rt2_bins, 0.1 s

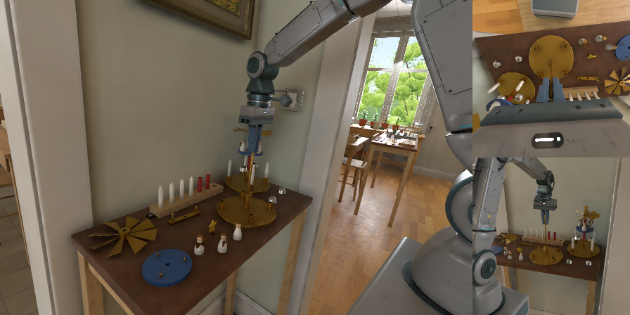R 552 -3 213, 0 0 -100, -16 99 0, 7. Base. Camera 103 500 369, 69 -67 -27, -67 -73 9

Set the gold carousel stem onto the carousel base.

0 128 128 128 128 128 84 255 128 128 128
